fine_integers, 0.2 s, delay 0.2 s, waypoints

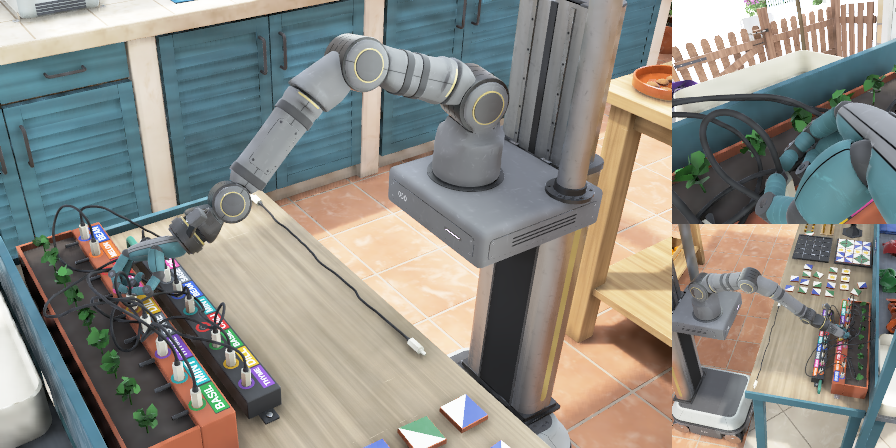R 747 27 110, 61 55 -56, 67 -74 0, 1, tips 16 29 90, 15 49 92, 6 37 63. Base. Camera 954 982 841, -44 -72 -54, -85 52 0
74736,2679,10965,-23484,-9053,-12434,87,1564,2914,9030,1518,4869,9206,557,3652,6259,0,0,0

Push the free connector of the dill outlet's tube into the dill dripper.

74808,2853,9448,-23405,-9034,-12583,0,1747,4589,8091,1924,3071,8007,557,3653,5948,28,-59,0
